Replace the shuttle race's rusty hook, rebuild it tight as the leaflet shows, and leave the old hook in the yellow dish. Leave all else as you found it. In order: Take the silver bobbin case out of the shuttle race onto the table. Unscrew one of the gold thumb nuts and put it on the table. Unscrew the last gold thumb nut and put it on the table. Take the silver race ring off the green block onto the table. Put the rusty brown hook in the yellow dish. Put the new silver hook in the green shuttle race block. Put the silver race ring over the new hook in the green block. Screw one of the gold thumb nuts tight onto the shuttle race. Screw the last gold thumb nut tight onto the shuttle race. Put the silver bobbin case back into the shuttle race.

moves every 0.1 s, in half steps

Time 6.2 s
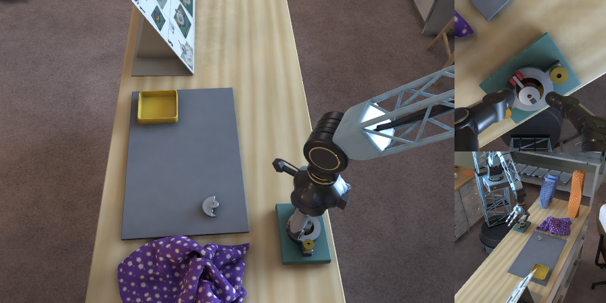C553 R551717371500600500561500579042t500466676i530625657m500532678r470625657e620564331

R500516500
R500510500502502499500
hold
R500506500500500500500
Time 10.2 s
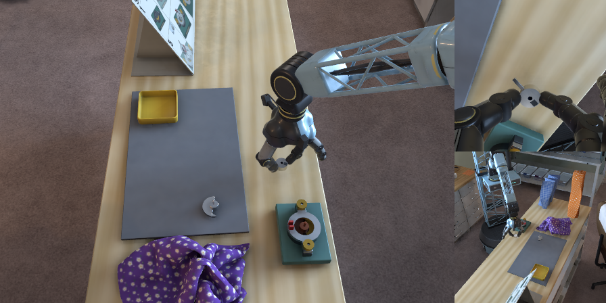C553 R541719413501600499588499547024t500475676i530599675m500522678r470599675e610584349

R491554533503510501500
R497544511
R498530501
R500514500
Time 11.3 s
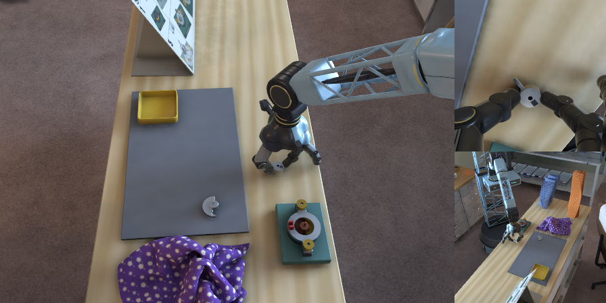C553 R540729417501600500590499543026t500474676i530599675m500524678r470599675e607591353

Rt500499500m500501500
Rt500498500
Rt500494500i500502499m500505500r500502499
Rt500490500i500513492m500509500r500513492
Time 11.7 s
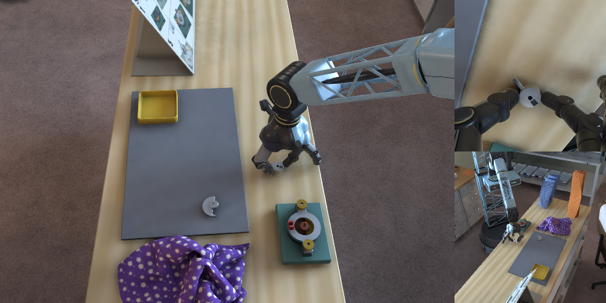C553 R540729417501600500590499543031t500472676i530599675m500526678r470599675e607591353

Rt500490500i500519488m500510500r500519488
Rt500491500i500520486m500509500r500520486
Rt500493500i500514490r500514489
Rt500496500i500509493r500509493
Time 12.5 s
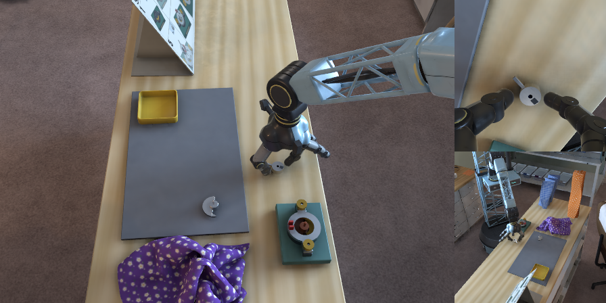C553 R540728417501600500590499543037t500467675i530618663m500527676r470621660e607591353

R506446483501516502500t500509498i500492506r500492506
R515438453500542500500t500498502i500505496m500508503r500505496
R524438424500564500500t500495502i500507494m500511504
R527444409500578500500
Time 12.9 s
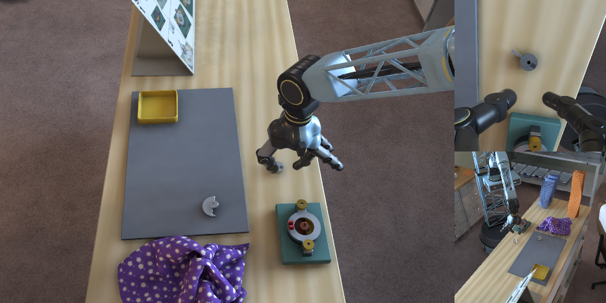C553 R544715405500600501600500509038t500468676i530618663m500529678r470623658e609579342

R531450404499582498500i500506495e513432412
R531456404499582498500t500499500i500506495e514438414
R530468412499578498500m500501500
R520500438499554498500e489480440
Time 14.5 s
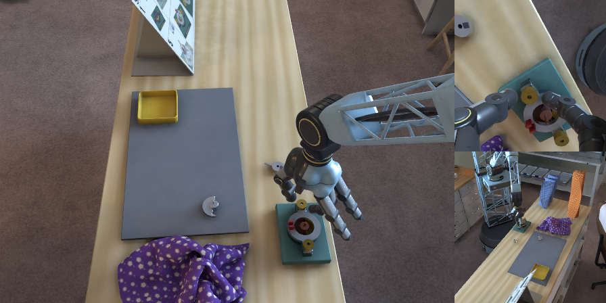C553 R550718383501600500583499445033t500470675i530620661m500527677r470620661e602570316

R500502500i500505496r500505496
hold
hold
Rt500504500m500497500
R500500500t500506500m500495500
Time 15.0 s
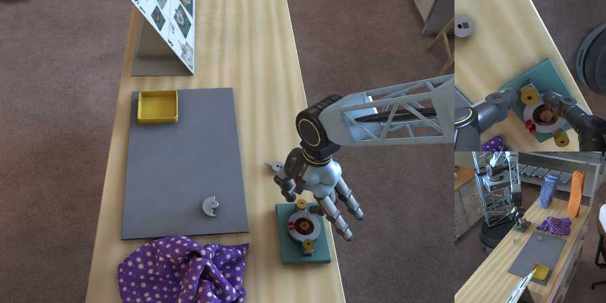C553 R550718383501600500583499445034t500470676i530623658m500528678r470623658e602570315

hold
Rt500506500m500495500
Rt500506500m500495500
Rt500506500m500495500
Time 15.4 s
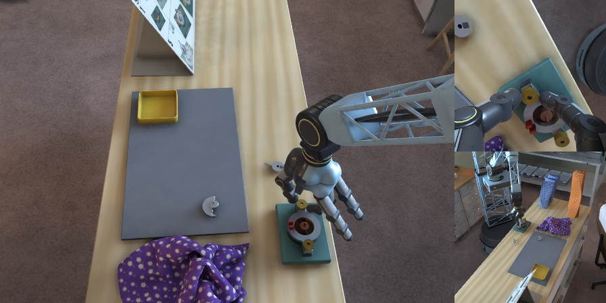C553 R550718383501600500583500445022t500476676i530623658m500522678r470623658e602570315

Rt500500499m500495500
Rt500504499i500501499m500496499r500501499
Rt500507497i500498501m500492497r500498501
Rt500511496i500494505m500488495r500494505
Ri500491507m500488495r500491507
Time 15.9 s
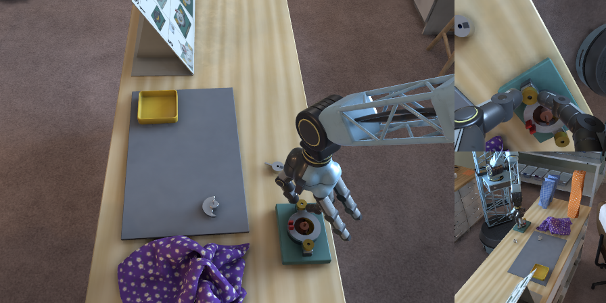C553 R550718383501600500583500445019t500477676i530619662m500520678r470618662e602570315

Rt500511496i500493506m500487495r500493506
R500500500500488500500t500510497i500495504r500495504
R500500500500468500500i500497502r500497502
R502500499500442500500
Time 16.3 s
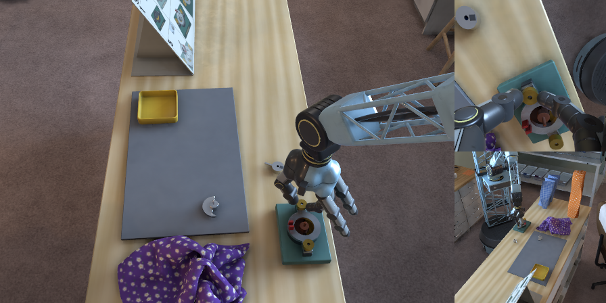C553 R550718383501600500589499455018t500478676i530610669m500519678r470610669e603570316

R503500501500418500500
R503500501498404501500i500498501r500498501
R500500500498400501500
R500500500500398500500i500497502r500497502
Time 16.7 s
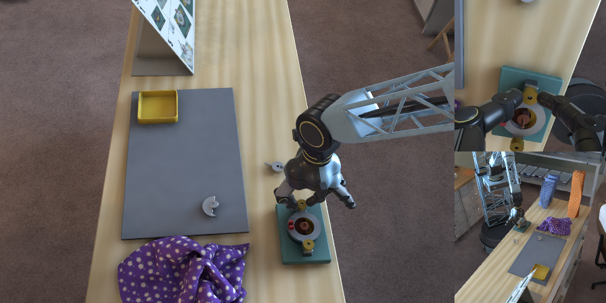C553 R550718383501600500598499521018t500478676i530607670m500519678r470607670e608568323

R500500500500398500500i500496502r500496502
R501500502500400500500e534498543
R501500502498400501500
R501500502498400501500i500496502r500496502
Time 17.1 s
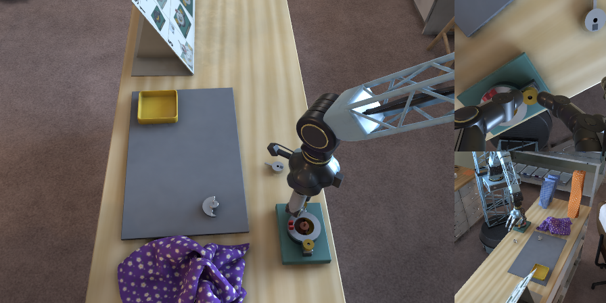C553 R550718383501600500547499589018t500478676i530603673m500519678r470603673e615568332

R500500500500400500500
R500500500500400500500i500496502r500495502
R500502500498400501500
R500500500498400501500i500497501r500497501
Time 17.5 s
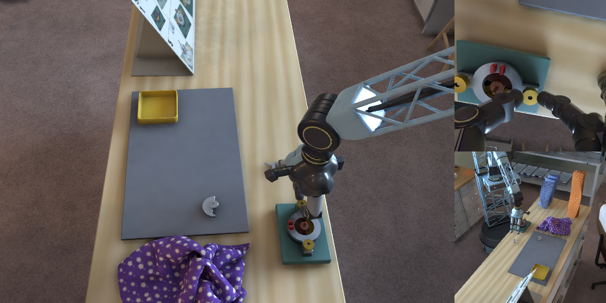C553 R550718383501600501481499598018t500478676i530599674m500520678r470598675e621568339

R500500500500402500500i500497501r500496501e531508542
R500502500500402500500
R500502500498402501500i500497501r500498501
R500502500498402501500
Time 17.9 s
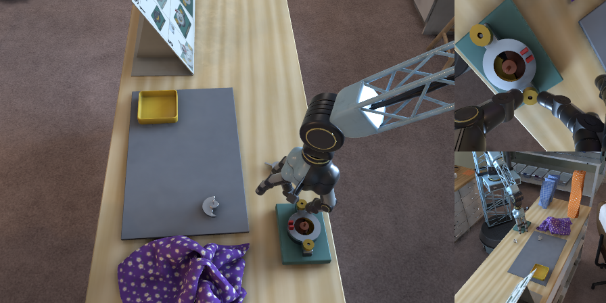C553 R550718383500600501414500551018t500478676i530595676m500520678r470595676e627570348

R500502500500404500500
R502502499500406500500
R502502499499404498500
R500502500499404498500e528522542
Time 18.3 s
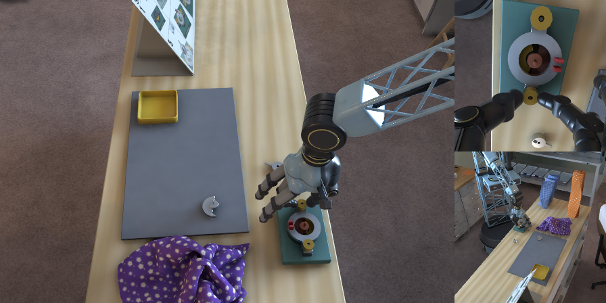C553 R550718383500600501401501489018t500479676i530595676m500520678r470595676e633573355

R500502500500410500500
R502502499498426501500
R502502499500448500500
R500502500500474500500
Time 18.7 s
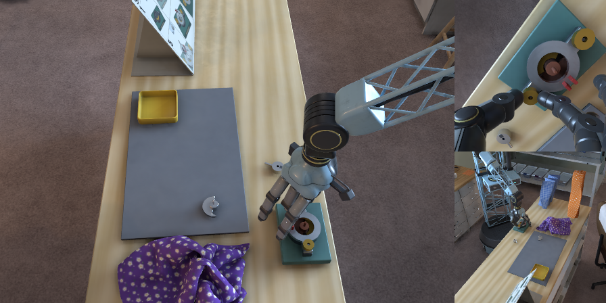C553 R550718383500600501423501436018t500479676i530595676m500520678r470595676e638577362

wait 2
Rt500508498m500488496
Rt500503499m500494498
Rt500499500m500500501
Rm500501500
Rt500499500
Rt500499500m500501500
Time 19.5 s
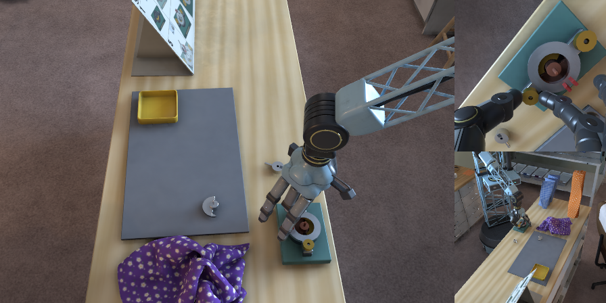C553 R550718383500600501424501435022t500477676i530595676m500522678r470595676e638577362

Rt500498500m500502500
Rt500494500i500506497m500505500r500505497
Rt500494500i500516491m500505500r500516491
Ri500517491m500503500r500520488
Rt500498500i500516490r500520488
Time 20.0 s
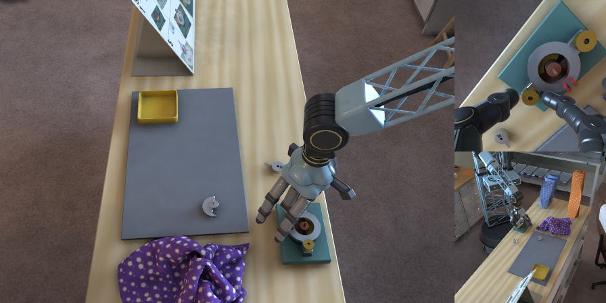C553 R550718383500600501424501436031t500472676i530607670m500526678r470607669e638577362

Ri500514491r500516489
Ri500513490
R502500499500516500500r500505495
R500500500500538500500r500503497
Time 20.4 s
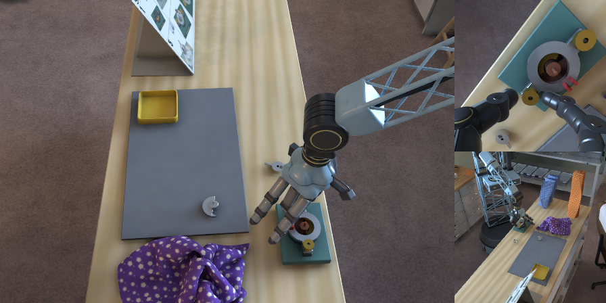C553 R550718383500600501421501439032t500471676i530621660m500526678r470622659e638577362

R499500498500564500500i500504496
R500500500500584500500e479484471
R500498500500594500500
R501498502500596500500
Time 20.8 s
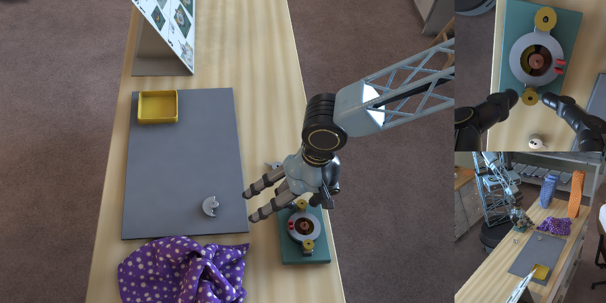C553 R550718383500600501401500484032t500471676i530621660m500526678r470624657e633573355

R500500500500594500500
R500498500500594500500
R502500499500596500500e474488466
R500500500502598499500
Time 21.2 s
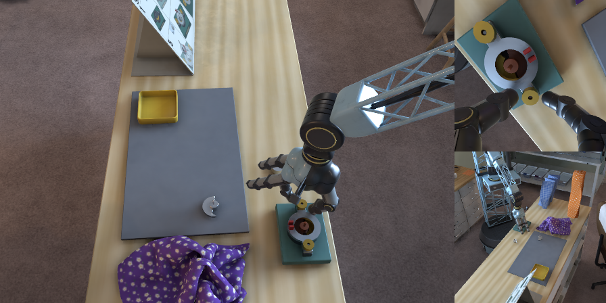C553 R550718383500600500416500554032t500471676i530621660m500526678r470624657e627570347

R501498502502598499500
R500498500500600500500
R502500499500600500500
R500500500500600500500e475496468
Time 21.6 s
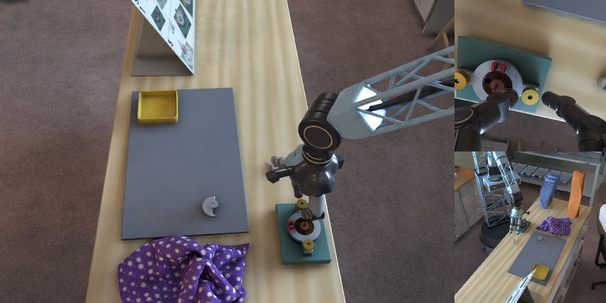C553 R550718383500600500486500599032t500471676i530621660m500526678r470624657e620568339

R499498498500600500500
R500498500500598500500
R500500500502598499500
R500502500502600499500
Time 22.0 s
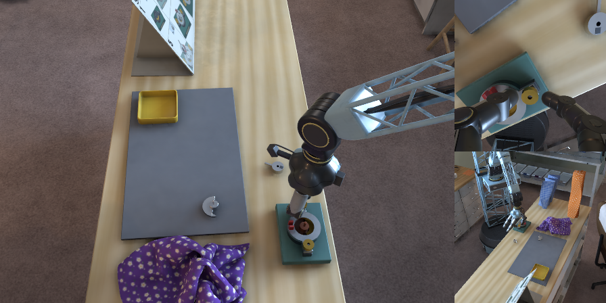C553 R550718383500600500559500581032t500471676i530621660m500526678r470624657e614567331

R500500500500600500500
R500500500500600500500e475502468
R499500498500600500500
R499500498501598497500
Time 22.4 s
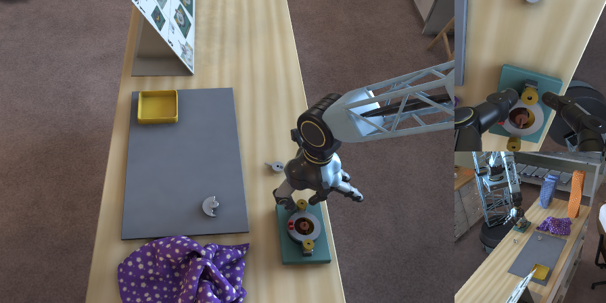C553 R550718383500600500596500527032t500471676i530621660m500526678r470624657e608568324

R500500500501598497500
R500500500500590500500
R502500499500572500500
R502500499500548500500
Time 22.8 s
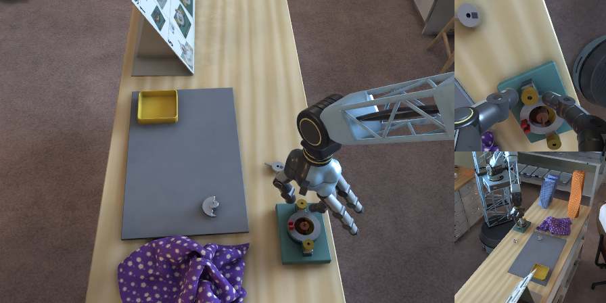C553 R550718383500600500588500453032t500471676i530621660m500526678r470624657e602569316

R500500500502520499500
hold
hold
R500500500500500500500
hold
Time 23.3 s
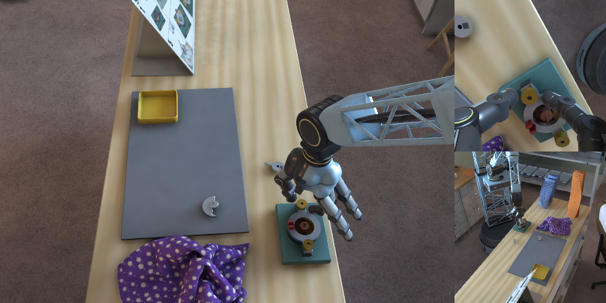C553 R550718383500600500583500444032t500471676i530621660m500526678r470624657e601570315

hold
Rt500504500i500504497m500496500
Rt500506500m500495500
Rm500495500
Rt500506500m500494500
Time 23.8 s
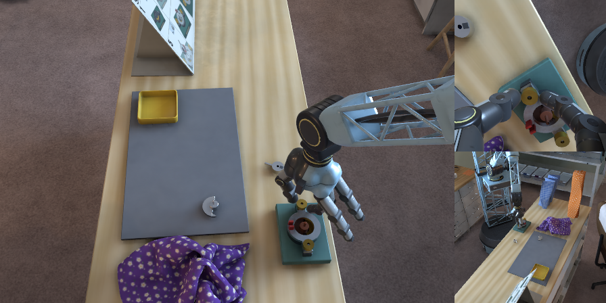C553 R550718383500600500583500444024t500475676i530624658m500522678r470624657e601570315

Rt500501500m500494500
Rm500494500
Rt500504498i500499500m500496498r500499501
Rt500508497i500495504m500492496r500495505
R498500501500490500500t500510496i500493506m500489495r500493506
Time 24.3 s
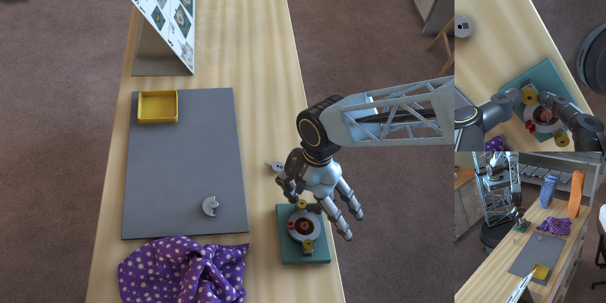C553 R550718383500600500584500445019t500477676i530622659m500519678r470622659e601570314

R500500500500468500500t500509497i500492506r500493506e515496519
R500498500500444500500i500492506r500492506
R501498502498420501500t500509497i500492506m500487495r500492506
R500500500500404500500i500492505r500492506
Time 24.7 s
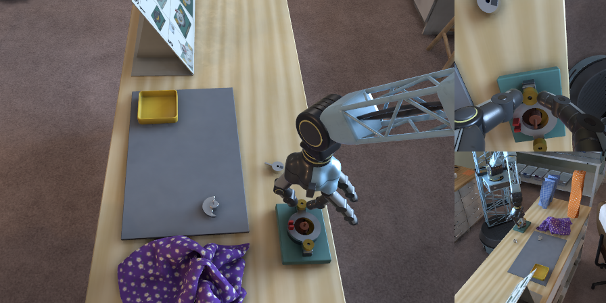C553 R550718383501600500598500482018t500478676i530614665m500519678r470614665e605569320

R500498500500400500500i500492505r500492505
R500498500500400500500i500492505r500492505
R501500502498400501500i500492505r500493504
R500498500498400501500i500492505r500493504
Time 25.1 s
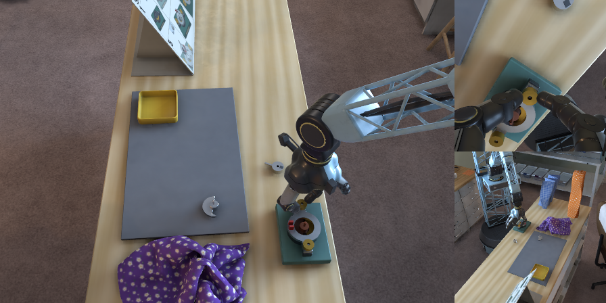C553 R550718383501600500583499555018t500478676i530604671m500519678r470605671e611568327

R500500500500400500500i500491504r500494503e533498541
R500500500500400500500
R500500500498400501500i500495502r500496502
R500500500498400501500r500496502
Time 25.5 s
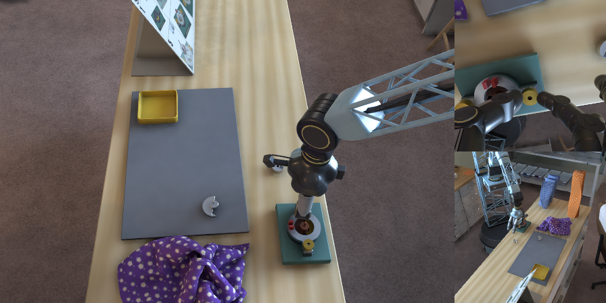C553 R550718383501600501512499599018t500478676i530595676m500519678r470599675e618568335

R502500499498400501500
R502500499500400500500
R500500500500400500500
R500500500500400500500e531510542
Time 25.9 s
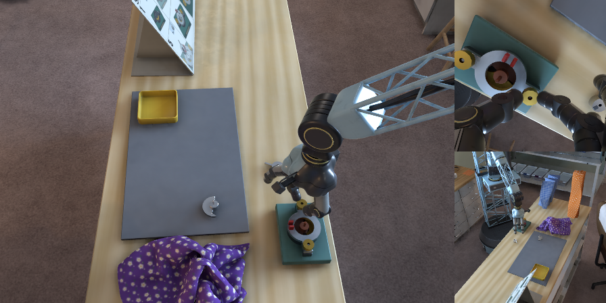C553 R550718383501600501440500580018t500478675i530594676m500519678r470596676e623569343

R503500501498402501500
R503500501498404501500
R500500500500404500500
R500500500500404500500
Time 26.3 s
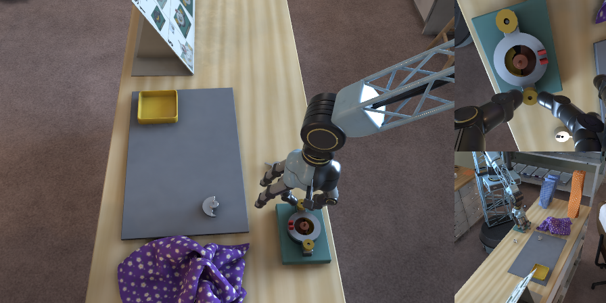C553 R550718383500600501404500527018t500478675i530594676m500520678r470596676e630571351

R502500499499404498500
R502500499500404500500e530522541
R500500500500410500500
R502500499500426500500
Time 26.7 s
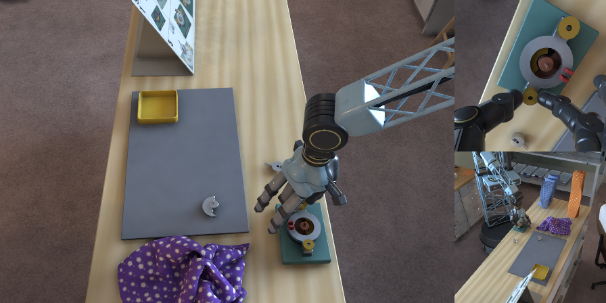C553 R550718383500600501410501457018t500478675i530594676m500520678r470596676e636575359

R500500500500444500500
R500500500500470500500
hold
hold
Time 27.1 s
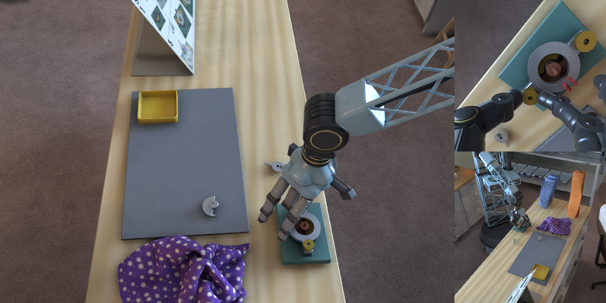C553 R550718383500600501424501435018t500478675i530594676m500520678r470596676e638577362

Rt500505499m500490497r500499500
Rt500502499m500497499
Rt500499500m500501500r500501500
Rr500501500
Rt500499500m500501500
Rt500499500
Rt500496500m500503500
Rt500494500i500511494m500505500r500510494
Rt500495500i500517491r500516491
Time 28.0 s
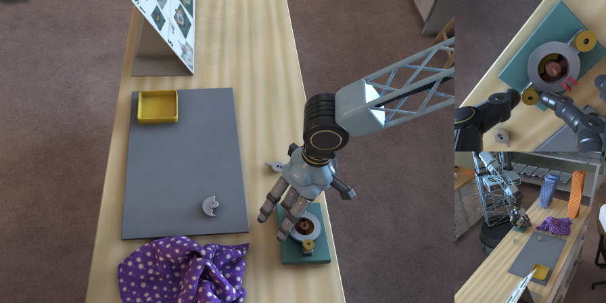C553 R550718383500600501424501435028t500473676i530599674m500525678r470600674e638577362

Rt500497500i500517491r500517490
R502500499500506500500i500516490m500501500r500516489
R502500499500524500500i500514490r500511491
R500500500500548500500i500511491r500510492
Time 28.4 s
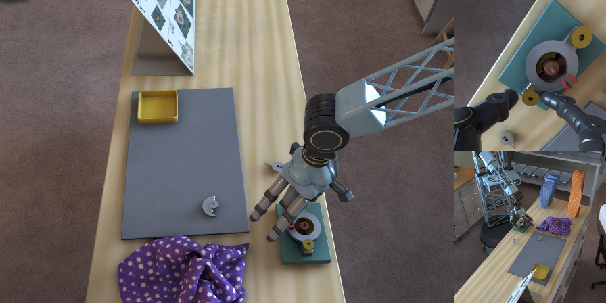C553 R550718383500600501416501446032t500471676i530620662m500527678r470619662e637576361

R500500500500572500500i500507494r500507494
R500498500500588500500i500503497e477484472
R500498500500594500500i500505496
R500500500500596500500r500503498
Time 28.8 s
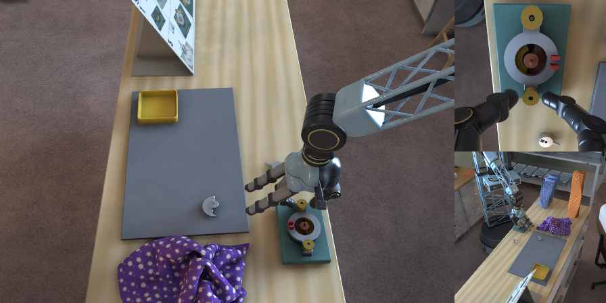C553 R550718383501600501400500509032t500471676i530623659m500527678r470622660e632573355

R500500500500596500500
R500498500500596500500i500501499r500503497
R501500502500596500500r500501499
R500498500500598500500e476490465
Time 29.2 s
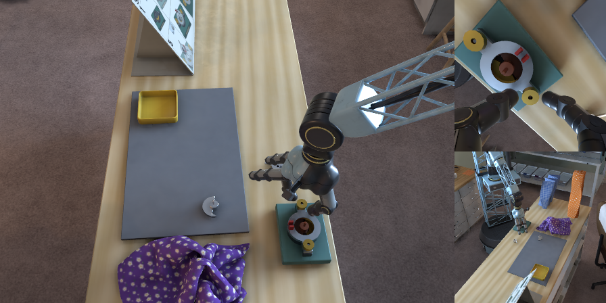C553 R550718383500600500426500568032t500471676i530625657m500527678r470625656e626570346

R499498498500600500500
R500500500502600499500
R500500500502598499500
R500498500500598500500
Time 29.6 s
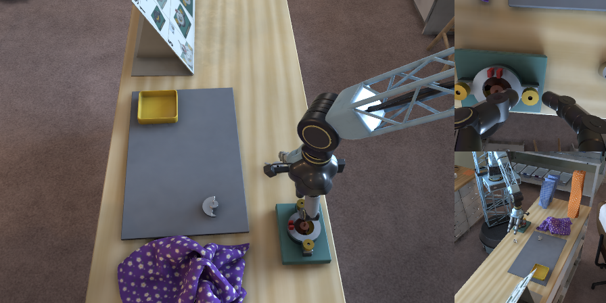C553 R550718383501600500494500600032t500471676i530625657m500527678r470625657e620568338

R501498502500600500500e477496467
R500500500500600500500
R499500498502600499500
R501500497502600499500
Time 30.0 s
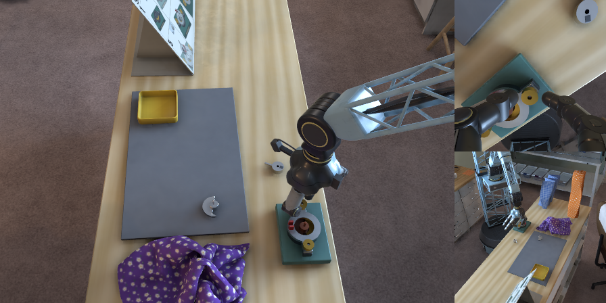C553 R550718383500600500572500569032t500471676i530625657m500527678r470625657e614567330

R502500499500598500500
R501500502500598500500e473504469
R500500500501600497500
R499500498501600497500
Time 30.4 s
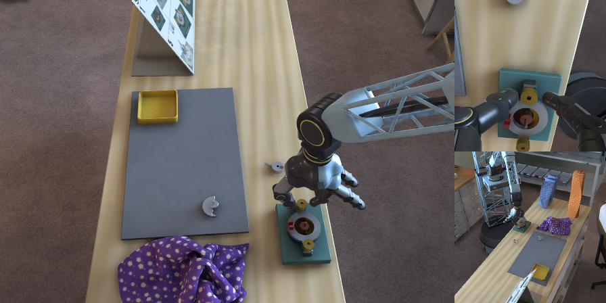C553 R550718383500600500600500510032t500471676i530625657m500527678r470625657e608568322

R499500498500598500500
R500500500500584500500
R500500500500562500500e484506479
R500500500502534499500
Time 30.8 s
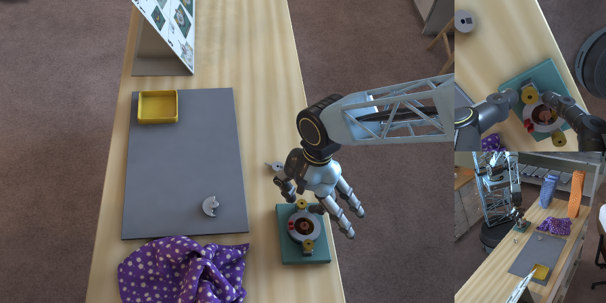C553 R550718383500600500586500449032t500471676i530625657m500527678r470625657e602570316

R501500502502512499500
hold
hold
Rt500501500m500499500
Rt500504500m500495500
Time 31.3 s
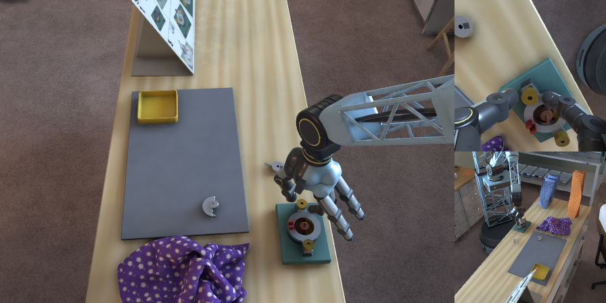C553 R550718383500600500583500445032t500471676i530625657m500527678r470625657e602570315

Rt500505500
Rt500505500m500495500
Rt500505500m500495500
Rt500505500m500494500
Rt500501500i500499501m500497499
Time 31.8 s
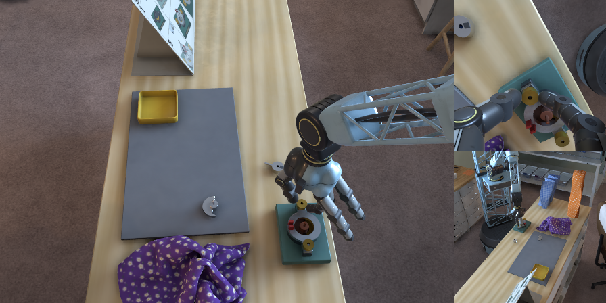C553 R550717383500600500583500445021t500476676i530625657m500521679r470625657e602570315

Rt500504498i500496503m500492497r500496504
Rt500507497i500493506m500487495r500493506
Rt500508497i500493506m500487495r500493506
Rt500509497i500492506m500486495r500492506
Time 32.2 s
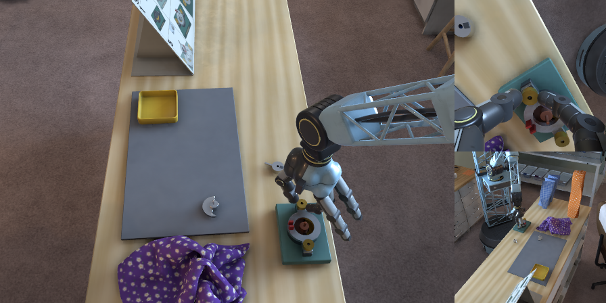C553 R550718383500600500583500445020t500477676i530619662m500520678r470618662e602570315

Ri500492506r500492506
Ri500492506r500492506
R500500500500482500500i500492505r500492505
R500500500500456500500i500492505r500492505
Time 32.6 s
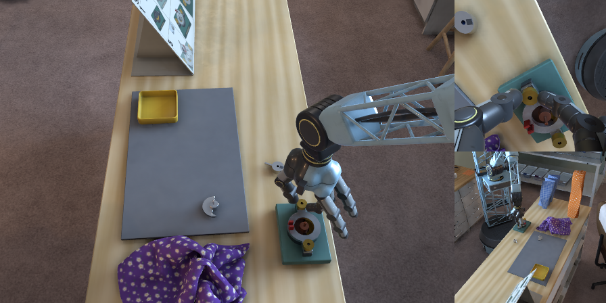C553 R550718383501600501589500453020t500477676i530609669m500520678r470609669e602570315

R500500500498430501500i500492505r500492505
R501500502498410501500i500492505r500492505
R501500502500402500500e533492541
R502500499500400500500
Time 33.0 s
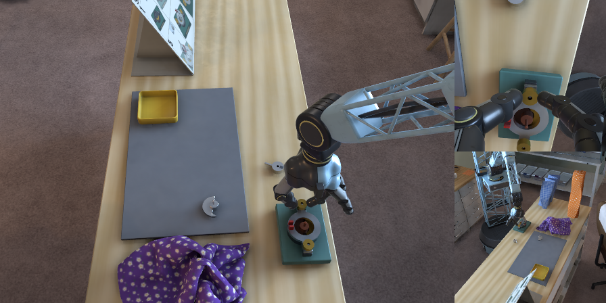C553 R550718383501600500598499519019t500477676i530600674m500520678r470601674e607568322

R500500500500400500500
R500500500500400500500
R500500500498402501500
R500500500498402501500
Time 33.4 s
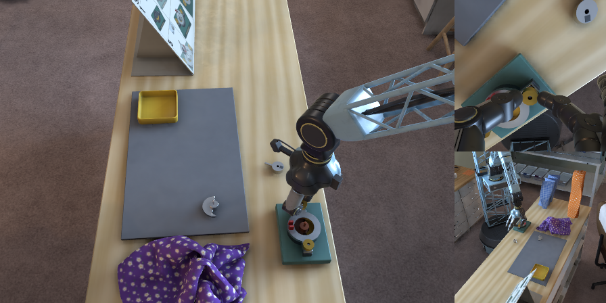C553 R550718383501600500558499582019t500477676i530599675m500520678r470600675e614568330

R500500500500400500500
R500500500500400500500e533502541
R500500500498400501500
R503500501498400501500
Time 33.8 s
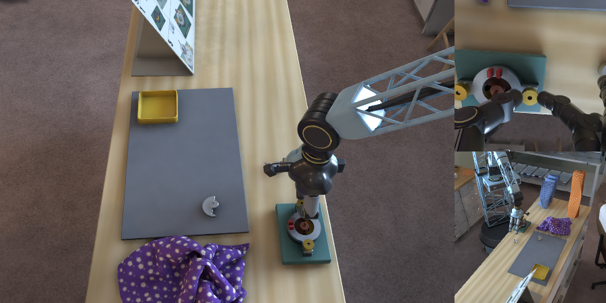C553 R550718383500600500485500599019t500477675i530599675m500520678r470600675e620568338

R500500500500402500500
R500500500500402500500
R500500500498400501500
R502500499498400501500
